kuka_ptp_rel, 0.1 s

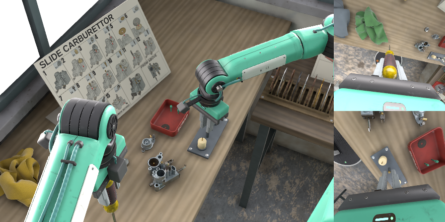R joints 103 54 -104 114 -85 83 -22, 529 -256 67, 0 0 -100, 99 -15 0, 14. L joints 124 42 -91 104 123 -105 81, 483 180 333, -5 -1 -100, 24 -97 0, 31. Torso joints 504. Base. Camera 139 433 1053, 40 -51 -76, -79 -61 -1

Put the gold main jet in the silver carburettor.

R: PTP_REL {A1 -0.46, A2 0.02, A3 -0.16, A4 0.03, A5 -0.48, A6 -0.38, A7 0.05}
L: GRIP(0.0)
